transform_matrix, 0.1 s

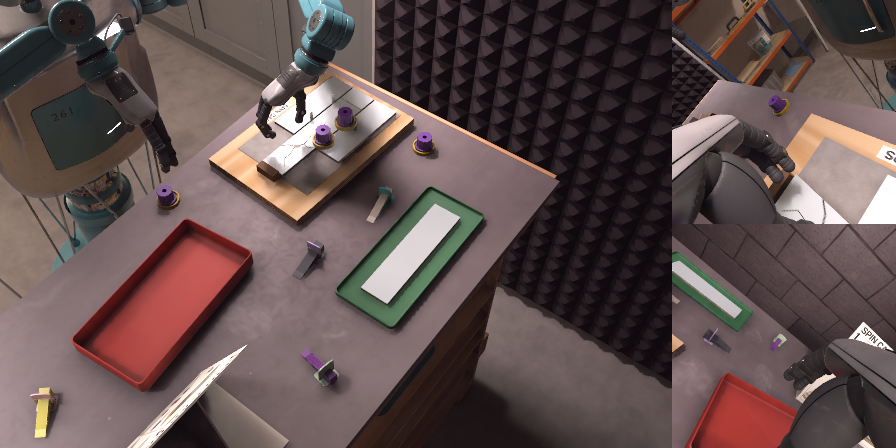R 509 -27 249, 0 0 -100, 100 0 0, 96, tips 15 -12 123, 21 106 124, 4 106 125. L 501 257 92, 0 -2 -100, 20 98 -2, 49, tips 15 -15 125, 24 -79 125, 6 -79 126. Base. Camera 1371 -375 1130, -47 40 -79, 69 73 -3
right matrix: 0.000 1.000 0.001 0.509 1.000 0.000 0.001 -0.027 0.001 0.001 -1.000 0.249; gripper: 0.096; thumb: 0.015 -0.012 0.123; index: 0.021 0.106 0.124; middle: 0.004 0.106 0.125
left matrix: -0.979 0.202 0.005 0.501 0.202 0.979 -0.017 0.257 -0.008 -0.015 -1.000 0.092; gripper: 0.049; thumb: 0.015 -0.015 0.125; index: 0.024 -0.079 0.125; middle: 0.006 -0.079 0.126
base: 0.000 0.000 0.000

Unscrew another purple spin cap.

right matrix: 0.000 1.000 0.000 0.509 1.000 0.000 0.000 -0.027 0.000 0.000 -1.000 0.250
left matrix: -0.896 0.445 0.001 0.518 0.445 0.896 0.002 0.314 0.000 0.002 -1.000 0.091; index: 0.024 -0.078 0.126
